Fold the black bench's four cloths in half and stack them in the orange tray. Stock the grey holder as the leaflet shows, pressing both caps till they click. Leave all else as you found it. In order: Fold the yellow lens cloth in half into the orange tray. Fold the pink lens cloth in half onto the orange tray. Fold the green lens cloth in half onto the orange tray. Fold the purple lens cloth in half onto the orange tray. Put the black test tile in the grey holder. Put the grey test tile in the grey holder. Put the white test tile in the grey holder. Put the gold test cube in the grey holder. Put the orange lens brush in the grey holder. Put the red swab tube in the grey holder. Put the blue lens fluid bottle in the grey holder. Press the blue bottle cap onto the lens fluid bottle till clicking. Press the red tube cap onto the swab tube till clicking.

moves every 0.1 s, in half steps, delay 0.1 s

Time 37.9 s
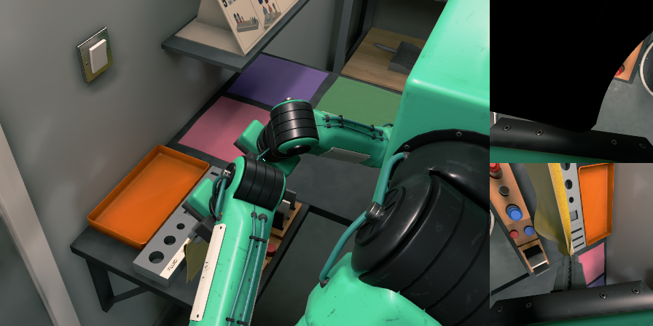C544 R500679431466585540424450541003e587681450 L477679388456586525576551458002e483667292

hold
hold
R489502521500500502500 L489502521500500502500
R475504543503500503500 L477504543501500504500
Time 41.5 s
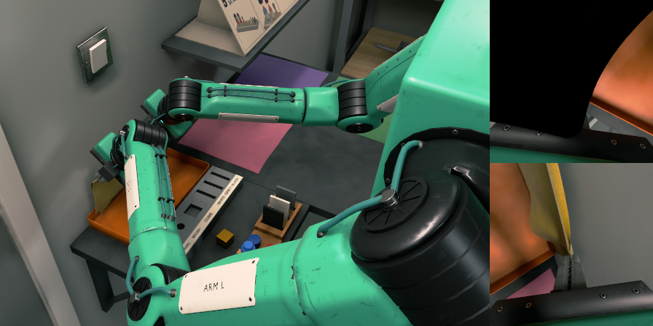C544 R443703492454575547433436537003e562667468 L419703448443577530567564464002e474657341

hold
hold
hold
hold
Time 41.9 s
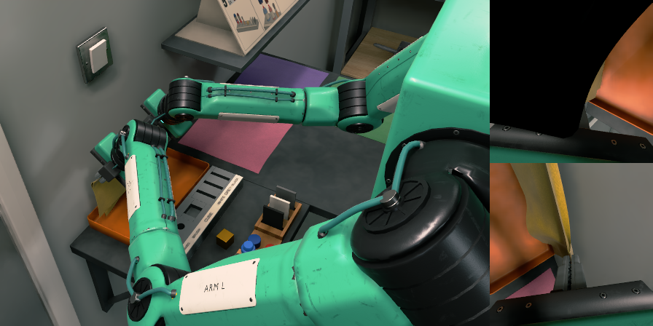C544 R443703492454575547433436537003e562667468 L419703448443577530567564464002e474657341

hold
hold
hold
hold
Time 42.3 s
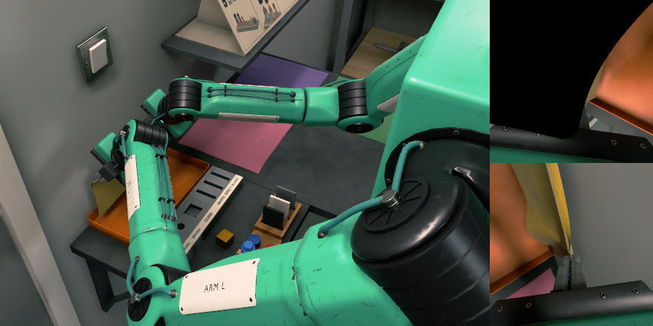C544 R443703492454575547433436537003e562667468 L420703448443577530567564464002e474657341

hold
hold
hold
hold
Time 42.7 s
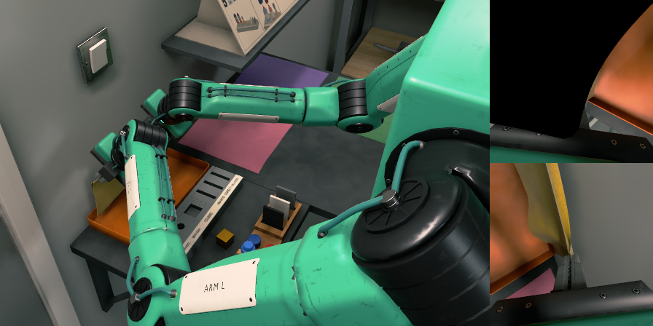C544 R443703492454575547433436537003e562667468 L419703448443577530567564464002e474657341

hold
hold
hold
hold
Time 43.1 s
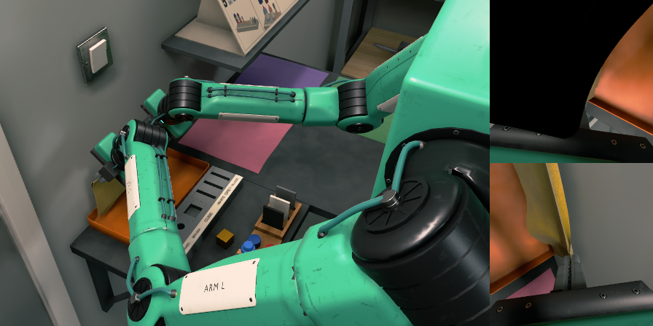C544 R443703492454575547433436537003e562667468 L419703448443577530567564464002e474657341

hold
hold
hold
hold
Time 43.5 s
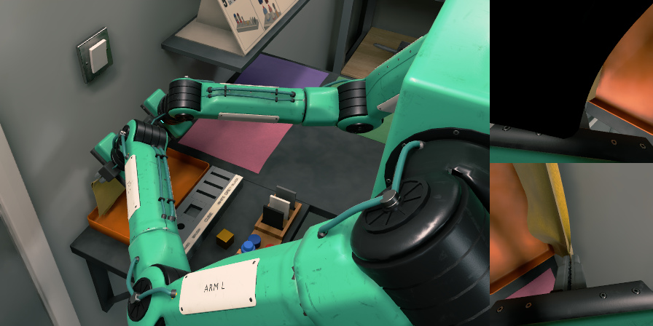C544 R443703492454575547433436537003e562667468 L419703448443577530567564464002e474657341

hold
hold
hold
hold
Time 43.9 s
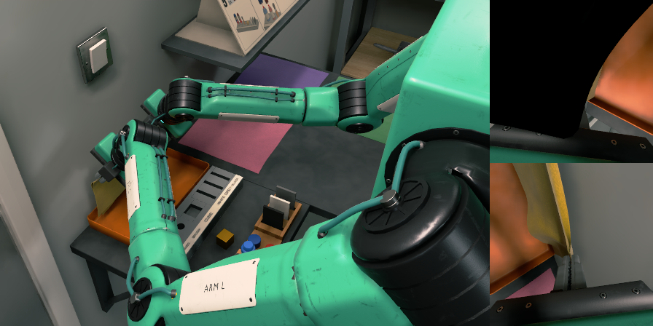C544 R443703492454575547433436537003e562667468 L419703448443577530567564464002e474657341

hold
R501500498
R498506500 L498506499
R495514503 L494514501
R491516504 L491518504
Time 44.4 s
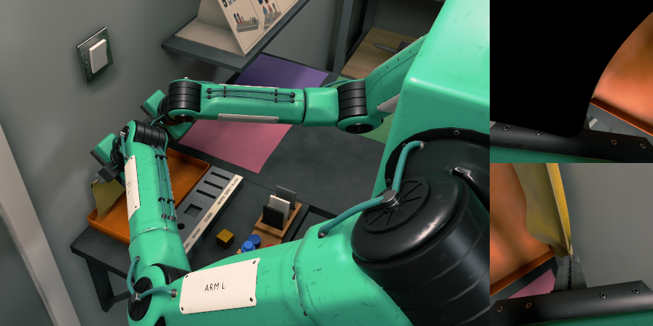C544 R442704492454575547433436537003e562667468 L419704448443577530567564464002e475657342

R495516503 L492516502
R505514497500500498500 L505514495500500498500
R518510489 L518510487
R523508486499500496500 L523508484497500497500
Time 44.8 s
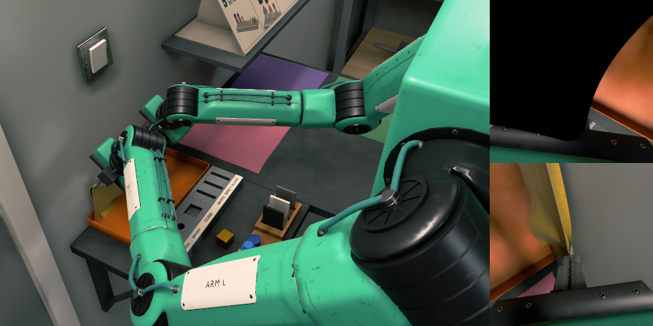C544 R443709492455576546432437537003e562667467 L419709448444577530568563463002e476657342

R524508488497500497500 L523508484497500497500
R522508488497500497500 L521510487497500497500
R524510488499500494500 L521512487497500495500
R523514486498500492500 L523514486496500493500
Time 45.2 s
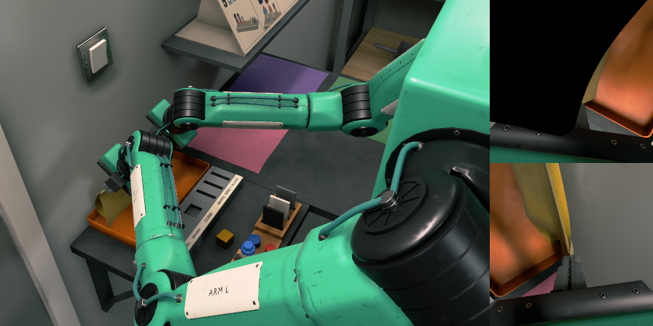C544 R447711489457578545430440538003e565668467 L424711446447580528570560462002e477659340

R523520486496500493500 L523518486496500493500
R524522488496500493500 L523520486496500493500
R526522488496500493500 L525522486496500493500
R525522486496500491500 L525522484496500491500
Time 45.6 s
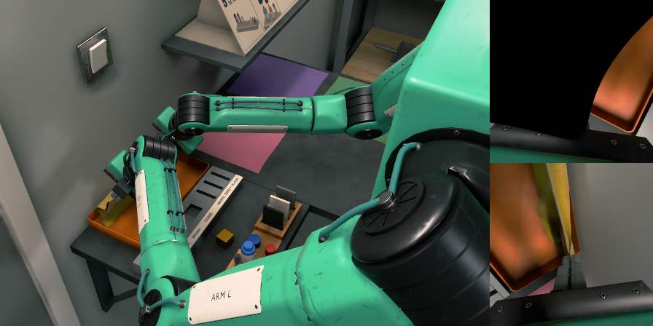C544 R452715487461582543427444539003e567670466 L429715443451583526573555460002e478661339

R525522486496500491500 L523522484496500491500
R522520488496500491500 L521520487496500493500
R520522489496500491500 L519524487496498493500
R518524489496502493500 L519524487494500491500
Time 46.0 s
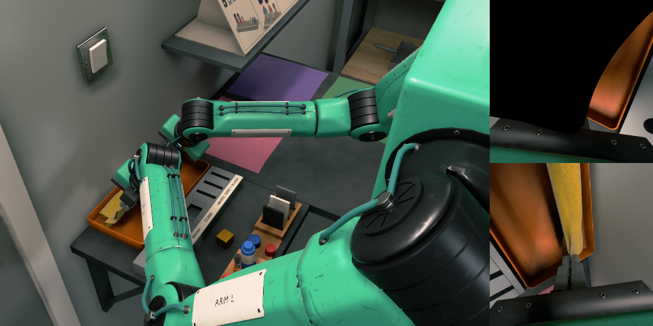C544 R456720484466586539423451541003e568671465 L433721441456587524576550459002e480663338

R520524489496502493500 L519524487494500491500
R520524489496500491500 L520522489496500491500
R520522489496500491500 L518522489496500493500
R516520490496500493500 L514518490496500493500
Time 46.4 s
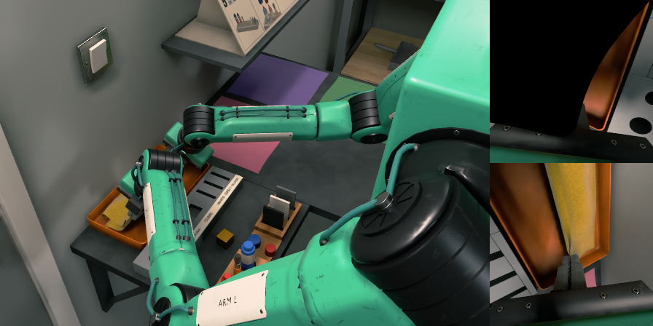C544 R460726482472589537421457543003e569671464 L437726439462590521579543457002e482664338

R513516493497500495500 L512516491496500493500
R511514493497500495500 L510514491497500495500
R513514493499500494500 L510514491497500495500
R513512493499500494500 L512514491497500495500
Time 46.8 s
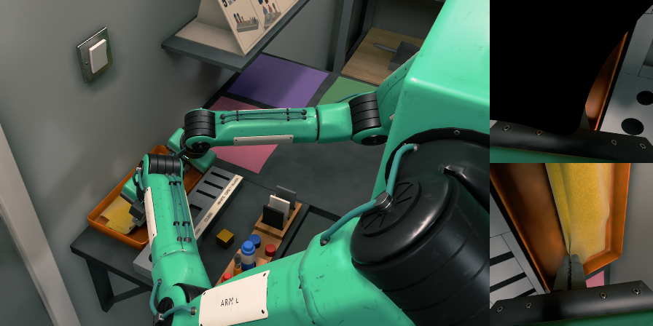C544 R462729481475590535419461544003e569672464 L439729438465592519581539456002e482664339

R511512493497500495500 L511512493497500495500
L507508494
R504500499500500498500
R502498500
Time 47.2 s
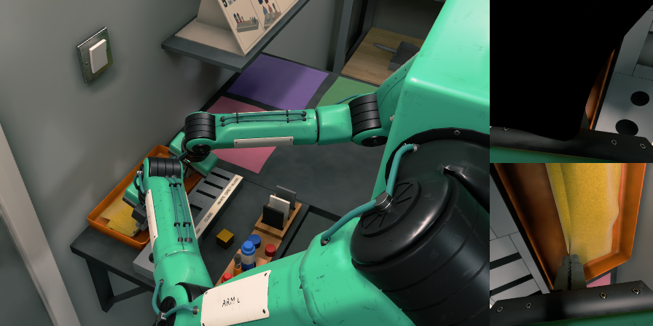C544 R464732480478592533418464544003e569672463 L440732437468593517582536455002e483664339

hold
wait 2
R500472500502500501500 L500472498500500502500
R500448500503500503500 L500446498501500504500e481490490
R500434500503500503500 L500434498503500503500
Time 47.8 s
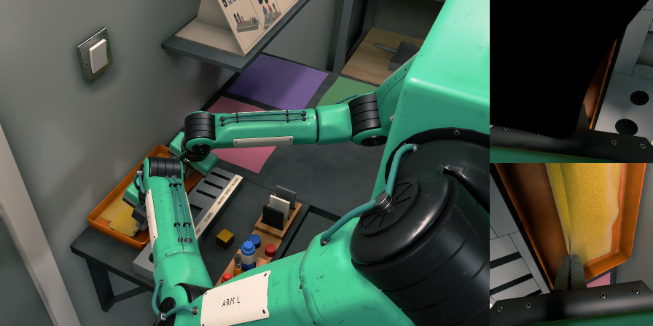C544 R464728480477591534418463544003e570671464 L440728437467593517582537456002e482664338

R500436500503500503500 L500438498503500503500
R498434500503500503500 L498436499501500504500
R500438500503500503500 L500436498501500504500
R509442496503500503500 L509440494501498504500
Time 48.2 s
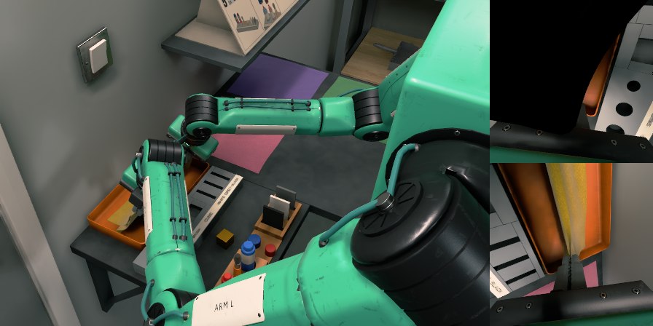C544 R463715480475590535419460543003e571670467 L440715437465592519580540456002e478662335

R518446491501500504500e511502503 L518446489503498503500
R524446488 L521446487501500504500
R523446486502502501500 L521446485501500504500
R519446487503502503500 L521446487
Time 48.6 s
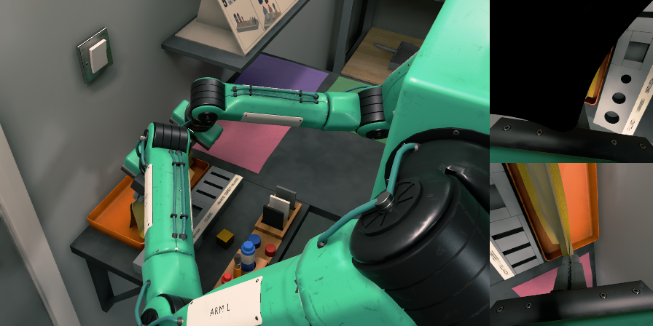C544 R467704479472589536420458543003e574671468 L443703435462590520580543457002e477662332

R521452487 L521452487500500502500
R531468484 L529468483
R538486480 L537486476
R544496477502500500500 L543496475
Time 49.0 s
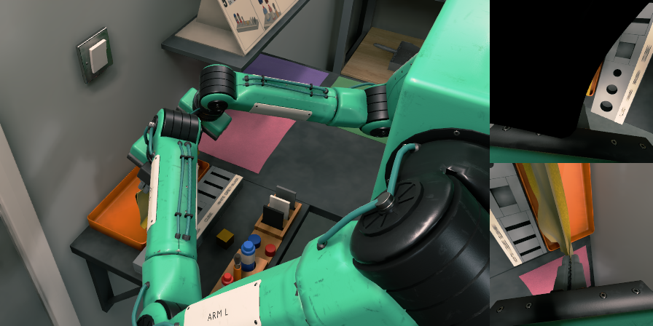C544 R472696476471588537421456543003e578671469 L449696433461590521579544457002e477663329

R543496475 L543496475
R543496475 L543496475
R540496478 L539496476
R525498486 L525498484
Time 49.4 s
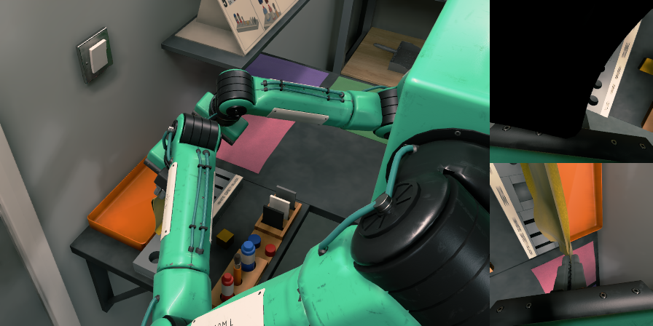C544 R481695471471588537421456543003e585672469 L458695428461590521579544457002e480666325

hold
hold
hold
hold
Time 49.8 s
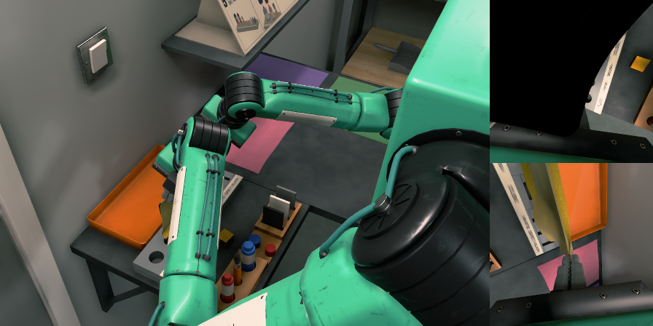C544 R483695470471588537421456543003e586673469 L460695426461590520579544457002e480666325

R498506500 L498504500
R495514503 L494514501
R491518504 L490520502
R489518505 L489518505
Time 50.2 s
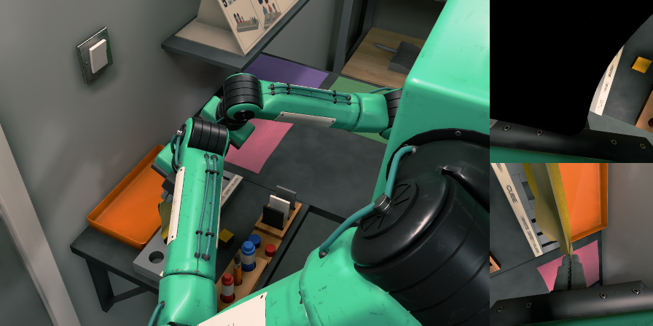C544 R482697470471588537421456543003e586673469 L459696427461590520579544457002e480666325

R483514508 L483512508
R478508512 L476508510
R474506512 L472506513
R475506514 L472508513
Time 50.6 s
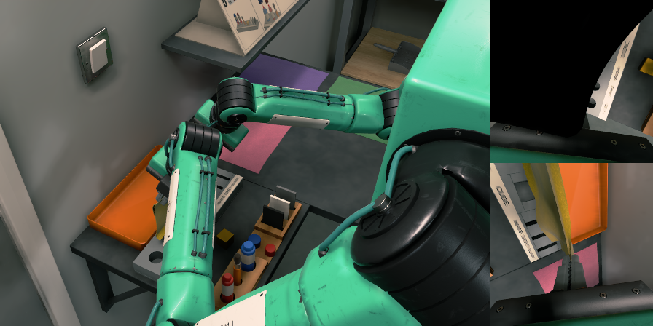C544 R478700473471588537421456543003e582672468 L454700429461590520579544457002e479665327

R473506515 L474508512
R473508515 L474506512
R474514512 L474512512
R474520512 L472520511
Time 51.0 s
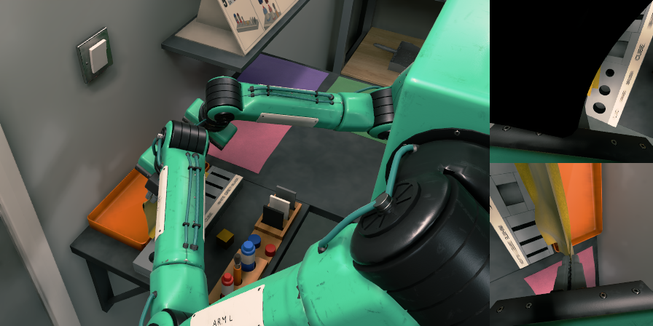C544 R472702476471588537421456543003e578671468 L448702433461590520579544457002e478664330

R474522512 L472524511
R475522514 L474524512
R479528513500500500500 L476528512
R480532511 L480532509500500500500
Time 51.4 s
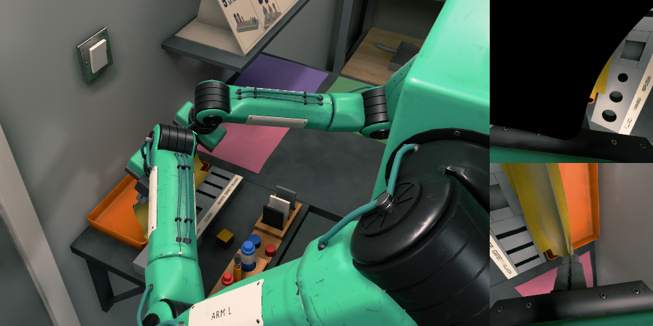C544 R466708479471588537421456543003e574671468 L443708436461590520579544457002e478663333

R480532509500500498500 L482534509500500498500
R482530509500500498500 L481532507
R483528508 L481528507500500498500
R485526508500500498500 L485524506
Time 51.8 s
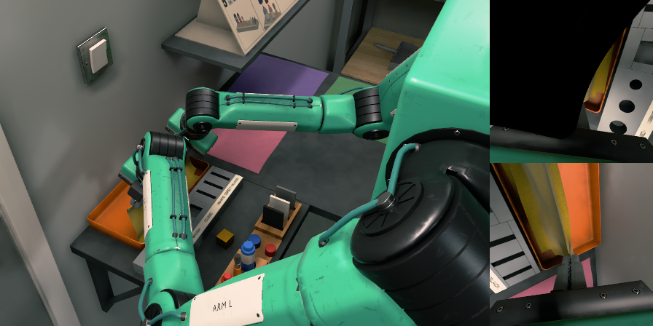C544 R462714481472589537420457543003e570670467 L439714438462590520580543457002e478662336

R485522508 L487522505
R485520508 L485522506498500499500
R485520508500500500500 L485522506
R486520510500500498500 L485520508
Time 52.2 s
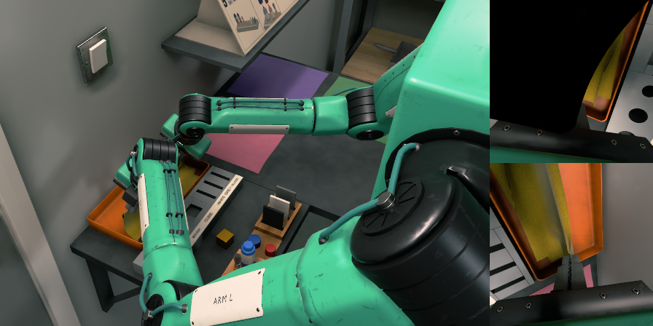C544 R458720483473589536420458543003e566670465 L435720440464591519580541457002e479661340

R485518508 L483520506
R483516508500500498500 L481518507500500498500
R482516511 L481516507
R480516511 L480514509
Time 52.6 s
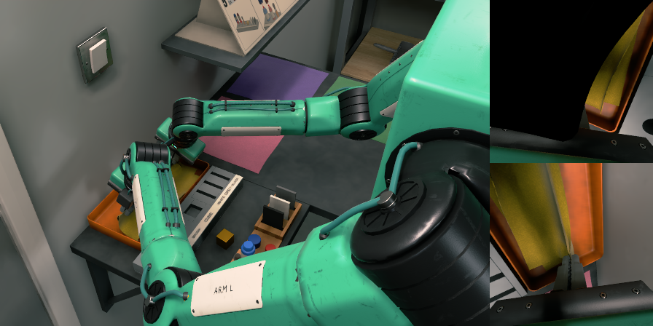C544 R454725485475590536419460544003e561668465 L431725442465592519581540456002e479659345

R480514511500500500500 L480514509
R484512510500500498500 L482514509500500498500
R491508506 L489508505
hold
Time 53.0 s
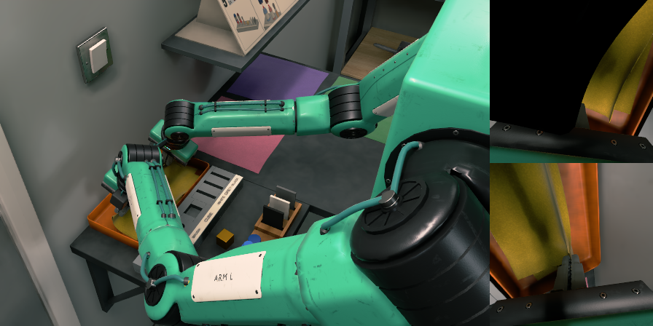C544 R450728488475590535419461544003e556666464 L427728444466592519581539456002e479657349

hold
hold
R496502501 L496502499
R488506503 L488506503
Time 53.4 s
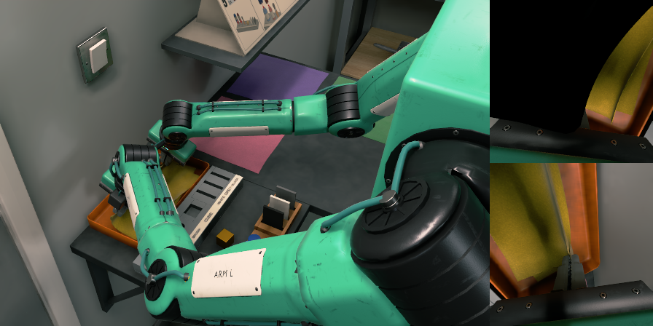C544 R450728488475590535419461544003e556666464 L426728444466592519581539456002e479657350

R484506504 L485506506
R485506506 L486506503
R487504505 L486506503
R488504503 L488504503
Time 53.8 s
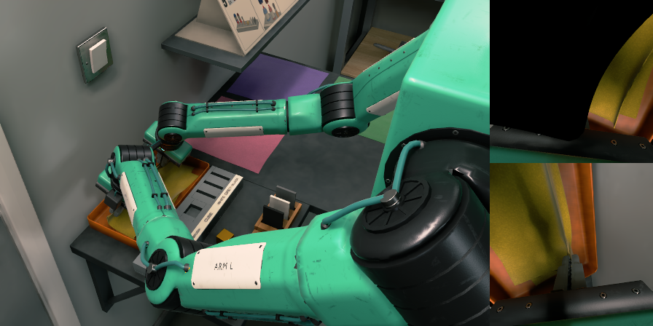C544 R446730489476590535419461544003e552665463 L423730446466592519581539456002e479654354

R494502501 L492500502
hold
hold
hold
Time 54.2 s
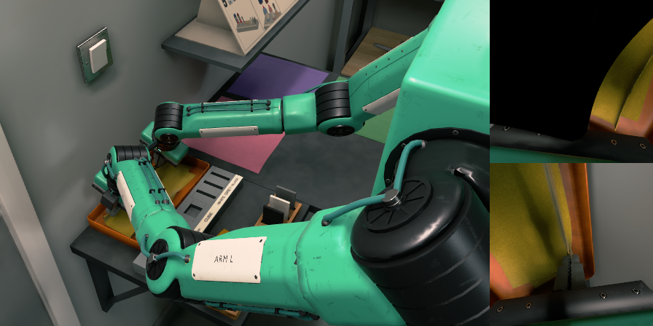C544 R445731490475590535419461544003e550664462 L422731447466592519581539456002e479653355

hold
hold
R500496498 L501498496
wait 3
R502498500500500500506
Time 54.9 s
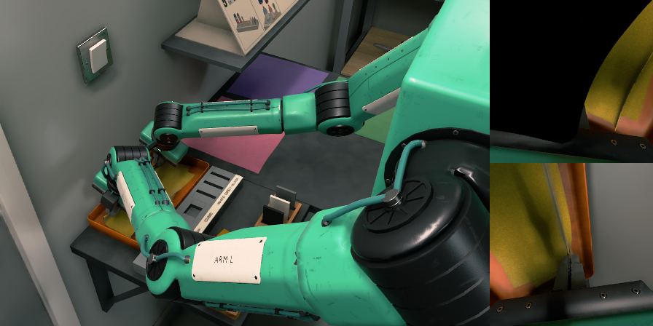C544 R445731490475590535419461544003e550664462 L422731447466592519581539456002e479653355

hold
hold
hold
R501496498500500500508
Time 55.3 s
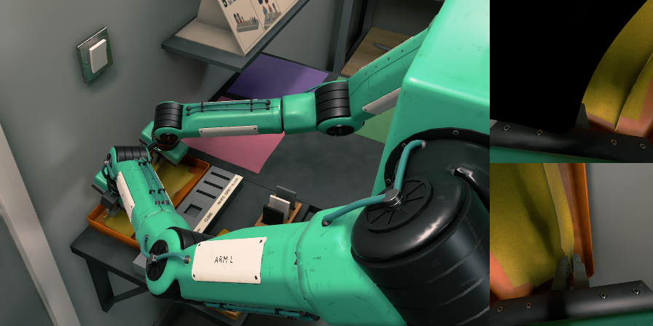C544 R445731490476590535419461544007e550664462 L422731446466592519581539456002e479653355

hold
hold
hold
R501498498500500502507
hold
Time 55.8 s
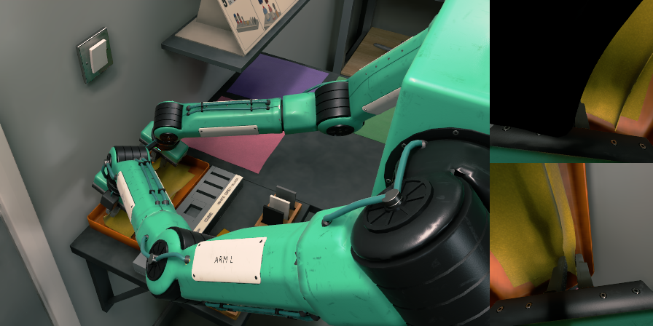C544 R445731490475590535419461544022e550664462 L422731446466592519581539456002e479653355

R501498498500500500500
hold
R503492495496500501500
R506480492488500503500
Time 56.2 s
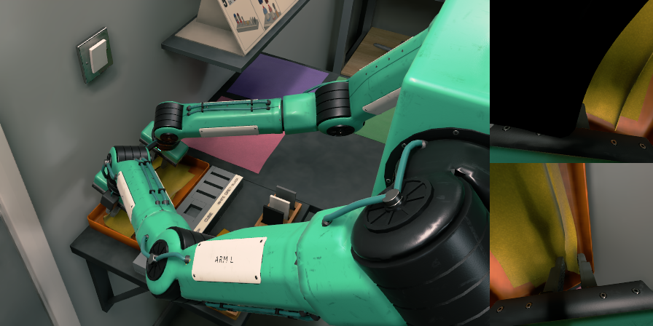C544 R445731490475590535419461544022e551664462 L422731446466592519581539456002e479653355

R508472492483502506505
R508470490481502507500
R509472487481500505503
R507472488481500505500
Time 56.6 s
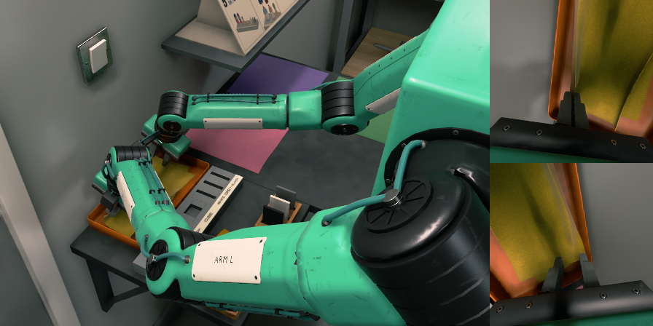C544 R446726488472593524421463549031e555665465 L422731447466592519581539456002e479653355

R510476489484508504500
R512486491488522501500
R514492490491530498500
R514494490493534498500
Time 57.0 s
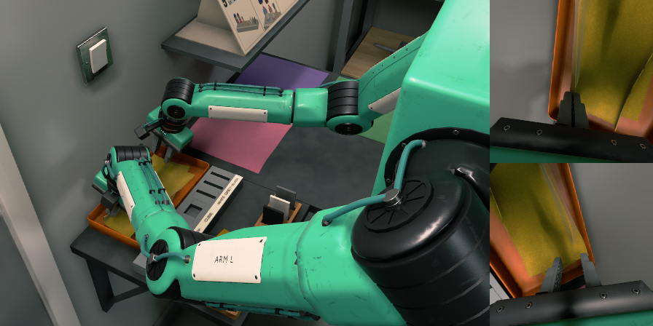C544 R448722487472595516427468560030e556666464 L422731447466592519581539456002e479653355

R514494490493534498500
R514494490491534496500
R513494493491532496500
R513494493493534498500
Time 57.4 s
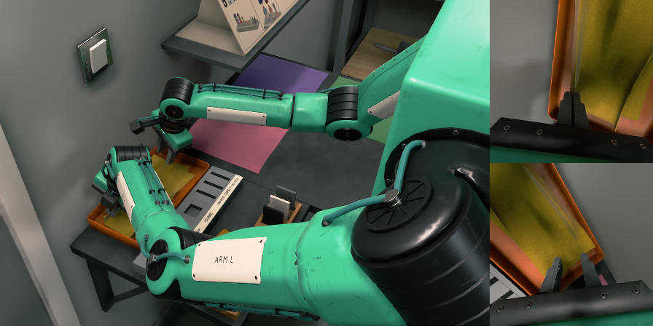C544 R451721485478596517443474578030e555667461 L422731446466592519581539456002e479653355

R514496490493534498500
R514496490493534498500
R514494490491532496503
R514494490491532496500
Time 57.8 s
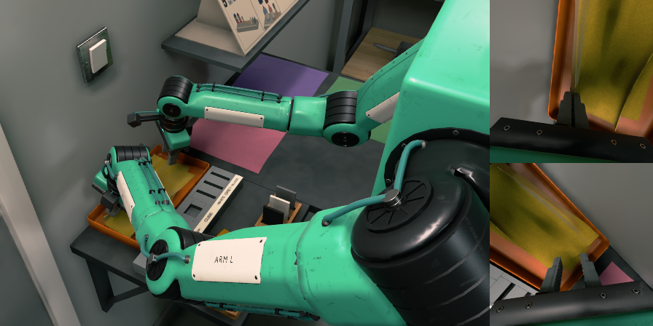C544 R454721484484597516464479591032e554668458 L422731446466592519581539456002e479653355

R514494490493534496500
R514496490493534498500
R514494490493534498500
R514494490491534498500
